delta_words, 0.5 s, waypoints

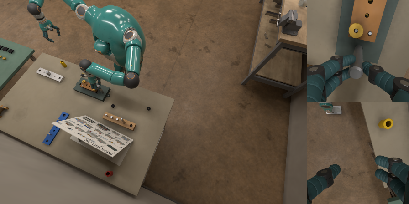R -796 915 965, -1 100 -1, -61 -1 -79, 53, tips 0 -36 145, 12 34 146, -12 34 146. L -426 1004 572, -1 100 -5, 22 5 97, 8, tips 0 13 145, 12 -11 146, -12 -13 147. Base. Camera 1983, -2 92 40, 100 2 0

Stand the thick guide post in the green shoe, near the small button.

R right 0 open 1t500500500i500501500m500501500 L down 7 close 8t500476488i500519490m500521490 B500500500
